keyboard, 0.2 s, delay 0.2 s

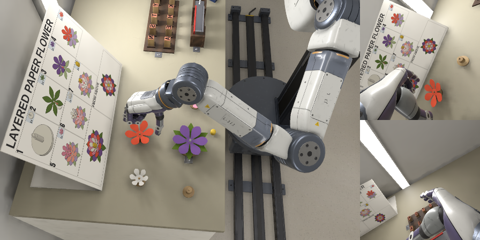R 43 596 832, -41 61 -68, -73 22 65, 96, tips 15 -12 123, 21 106 124, 4 106 125, -13 107 122, -28 104 102. L -75 769 387, -15 94 -32, 92 1 -40, 55, tips 15 1 124, 15 -94 125, 6 -44 74, -10 -40 66, -21 -39 60. Camera 856, 3 89 46, 100 -4 0

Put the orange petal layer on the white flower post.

L> f2
